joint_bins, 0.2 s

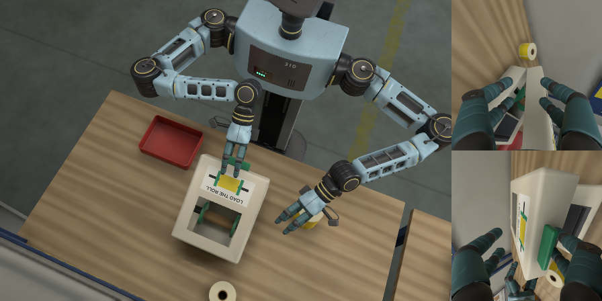R joints 91 26 -76 126 -125 100 84, 454 -12 280, 68 10 -72, -72 -10 -69, 76, tips 19 -45 131, 19 47 131, -19 45 131, -19 -45 131. L joints 79 78 -84 126 -118 35 28, 534 196 203, 69 -44 -57, 49 -31 82, 42, tips 19 29 131, 19 -29 131, -19 -29 131, -19 29 131. Torso joints 676. Base. Camera 867 122 1315, -39 -15 -91, -39 92 2

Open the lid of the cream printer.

137 128 137 105 132 117 102 137 128 128 128 128 127 128 128 128 128 128 128 128 128 128 128 128 128 128 128 96 128 128 128 128 128 128 128 128 128 128 128 128 128 128 128 128
